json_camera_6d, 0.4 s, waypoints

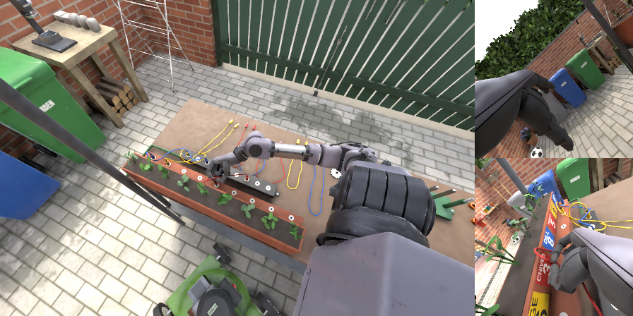R -87 95 724, -31 95 3, -83 -29 48, 0, tips 15 39 108, 21 54 110, 5 45 63, -12 43 56, -28 40 51. L -375 525 441, -50 20 84, 66 72 21, 96, tips 15 12 123, 26 -105 124, 5 -106 125, -16 -106 122, -40 -102 103. Base. Head -63 60. Camera 782, 0 -50 -87
{"right": {"position": [-0.087, 0.095, 0.724], "rotation": [-0.462, -0.128, -0.878, -0.830, -0.287, 0.479], "gripper": 0.000, "thumb": [0.015, 0.039, 0.108], "index": [0.021, 0.054, 0.110], "middle": [0.005, 0.045, 0.063], "ring": [-0.012, 0.043, 0.056], "little": [-0.028, 0.040, 0.051]}, "left": {"position": [-0.375, 0.525, 0.441], "rotation": [0.565, -0.662, 0.493, 0.659, 0.721, 0.212], "gripper": 0.096, "thumb": [0.015, 0.012, 0.123], "index": [0.026, -0.105, 0.124], "middle": [0.005, -0.106, 0.125], "ring": [-0.016, -0.106, 0.122], "little": [-0.040, -0.102, 0.103]}, "base": [0.000, 0.000, 0.000], "head": [-1.099, 1.051]}

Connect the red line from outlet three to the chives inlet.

{"right": {"position": [-0.088, 0.099, 0.731], "rotation": [-0.467, -0.138, -0.873, -0.828, -0.278, 0.487], "gripper": 0.000, "thumb": [0.017, 0.043, 0.106], "index": [0.021, 0.048, 0.106], "middle": [0.005, 0.045, 0.063], "ring": [-0.012, 0.043, 0.056], "little": [-0.027, 0.040, 0.051]}, "left": {"position": [-0.375, 0.525, 0.441], "rotation": [0.565, -0.662, 0.493, 0.659, 0.721, 0.212], "gripper": 0.096, "thumb": [0.015, 0.012, 0.123], "index": [0.026, -0.105, 0.124], "middle": [0.005, -0.106, 0.125], "ring": [-0.016, -0.106, 0.122], "little": [-0.040, -0.102, 0.103]}, "base": [0.000, 0.000, 0.000], "head": [-1.098, 1.051]}
